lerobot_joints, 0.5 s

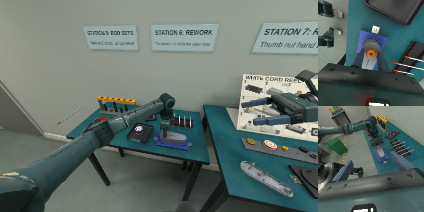R joints 46 50 -14 94 -63 90 -42, 472 -228 313, 9 90 -42, 98 -15 -10, 110. L joints 65 14 -63 71 60 -100 -38, 541 75 72, 1 0 -100, 100 5 1, 35. Torso joints 404. Base. Camera 116 19 530, 82 18 -55, 21 -98 0
{"right_j1.pos": 46.3, "right_j2.pos": 49.9, "right_j3.pos": -14.4, "right_j4.pos": 93.7, "right_j5.pos": -62.7, "right_j6.pos": 89.8, "right_j7.pos": -42.2, "right_grip.pos": 100, "left_j1.pos": 65.1, "left_j2.pos": 13.9, "left_j3.pos": -62.8, "left_j4.pos": 71.4, "left_j5.pos": 59.6, "left_j6.pos": -100.1, "left_j7.pos": -38.2, "left_grip.pos": 32, "t1.pos": 403.9, "forward.pos": 0.0, "left.pos": 0.0, "turn_left.pos": 0.0}

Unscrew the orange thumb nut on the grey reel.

{"right_j1.pos": 46.3, "right_j2.pos": 49.9, "right_j3.pos": -14.4, "right_j4.pos": 93.7, "right_j5.pos": -62.6, "right_j6.pos": 89.8, "right_j7.pos": -42.2, "right_grip.pos": 100, "left_j1.pos": 68.6, "left_j2.pos": 15.6, "left_j3.pos": -68.9, "left_j4.pos": 71.5, "left_j5.pos": 65.2, "left_j6.pos": -96.5, "left_j7.pos": -96.9, "left_grip.pos": 32, "t1.pos": 403.9, "forward.pos": -0.2, "left.pos": -0.1, "turn_left.pos": 0.0}
